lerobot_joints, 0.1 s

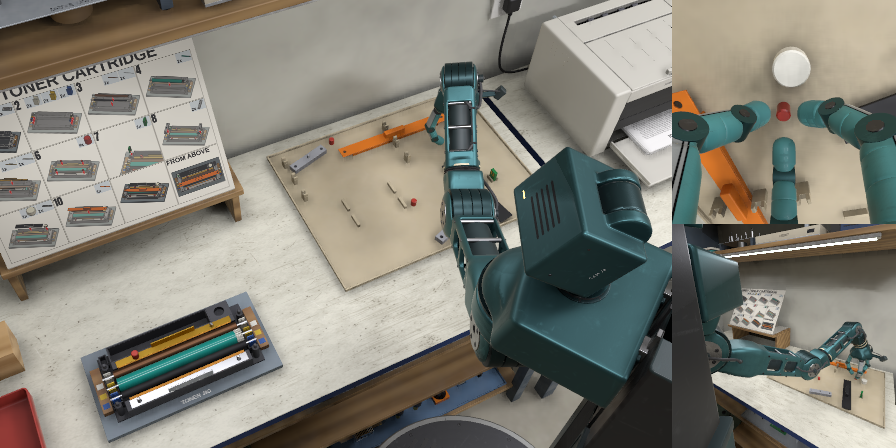R joints 56 59 60 -13 -81 -163, 406 -533 38, 0 0 -100, -24 97 0, 24, tips 0 -21 152, 18 10 153, -18 10 152. Torso joints 461. Base. Camera 36 581 1252, 30 -51 -80, -85 -53 3
{"j1.pos": 56.4, "j2.pos": 59.5, "j3.pos": 59.8, "j4.pos": -12.7, "j5.pos": -81.1, "j6.pos": -162.7, "grip.pos": 16, "thumb_x.pos": 0.0, "thumb_y.pos": -20.5, "thumb_z.pos": 152.4, "index_x.pos": 17.7, "index_y.pos": 10.2, "index_z.pos": 152.7, "middle_x.pos": -17.7, "middle_y.pos": 10.2, "middle_z.pos": 152.2, "t1.pos": 460.8, "forward.pos": 0.0, "left.pos": 0.0, "turn_left.pos": 0.0}

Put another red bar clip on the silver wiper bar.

{"j1.pos": 56.4, "j2.pos": 58.4, "j3.pos": 59.3, "j4.pos": -12.8, "j5.pos": -79.6, "j6.pos": -162.3, "grip.pos": 17, "thumb_x.pos": 0.0, "thumb_y.pos": -19.9, "thumb_z.pos": 152.3, "index_x.pos": 17.8, "index_y.pos": 10.3, "index_z.pos": 152.6, "middle_x.pos": -17.2, "middle_y.pos": 10.6, "middle_z.pos": 153.0, "t1.pos": 460.8, "forward.pos": 0.1, "left.pos": 0.0, "turn_left.pos": 0.0}
